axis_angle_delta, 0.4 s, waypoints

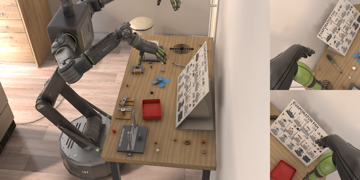R 520 -304 1200, 8 0 -100, 97 24 8, 96, tips 15 -12 123, 21 106 124, 4 106 125, -13 107 122, -28 104 102. L 553 147 1257, 1 0 -100, -88 47 0, 96, tips 15 12 123, 21 -106 124, 4 -106 125, -13 -107 122, -28 -104 102. Base. Camera 726 -1643 2193, -17 74 -65, 98 16 -7

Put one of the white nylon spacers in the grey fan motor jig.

right position: -1.0 -0.2 0.0; rotation: 0.10 0.87 -0.47 5.2; thumb: 0.0 0.0 0.0; ring: 0.0 0.0 0.0
left position: 0.1 0.0 0.0; rotation: 0.43 -0.89 0.16 0.2
